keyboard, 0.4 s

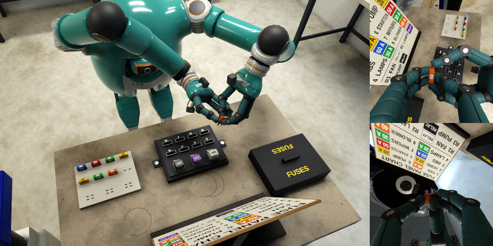R 108 591 478, 49 -2 -87, 78 45 43, 25, tips 0 -21 145, 12 20 146, -12 22 147. L 122 584 471, -41 84 -36, -53 10 84, 3, tips 0 11 145, 12 -9 146, -12 -9 146. Base. Camera 814, 1 79 61, 100 -1 0

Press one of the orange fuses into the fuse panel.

R> z6 thumb 0 -13 4 index 0 9 2 middle 0 10 2 L> x3 thumb 0 -7 -7 index 0 9 -6 middle 0 9 -6
